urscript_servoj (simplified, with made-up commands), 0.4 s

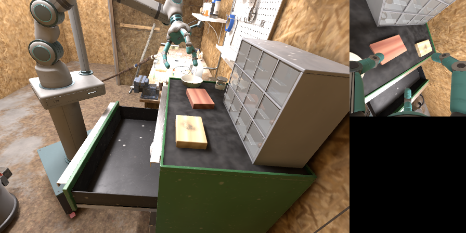R joints -56 18 20 68 -47 72 162, 591 412 486, 64 -29 -71, -12 -95 28, 138, tips 0 -79 179, 68 40 179, -68 40 178. Camera 1098 -174 693, -55 62 -56, 70 71 10
servoj([-0.9756, 0.3120, 0.3575, 1.1914, -0.8192, 1.2484, 2.8244])
rq_move(64)
set_thumb([0.000, -0.079, 0.179])
set_index([0.068, 0.040, 0.179])
set_middle([-0.068, 0.040, 0.178])

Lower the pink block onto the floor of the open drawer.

servoj([-0.9675, 0.5821, 0.4604, 0.7378, -0.8541, 1.3981, 2.7837])
rq_move(63)
set_thumb([0.000, -0.080, 0.179])
set_index([0.069, 0.040, 0.178])
set_middle([-0.069, 0.040, 0.178])
